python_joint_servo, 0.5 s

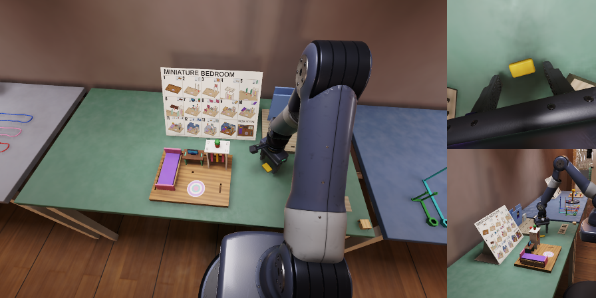R joints -2 53 97 1 30 54, 473 18 39, -1 0 -100, 79 62 0, 67. Torso joints 573. Base. Head 5 55. Camera 13 160 787, 57 5 -82, 10 -100 0
arm.servo_j([-0.039, 0.931, 1.694, 0.010, 0.524, 0.936])
arm.gripper.move(0.067)
torso.move(0.573)
base.move(0.000, 0.000, 0.000)
head.move(0.095, 0.964)

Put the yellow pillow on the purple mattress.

arm.servo_j([-0.042, 0.953, 1.687, 0.005, 0.506, 0.943])
arm.gripper.move(0.058)
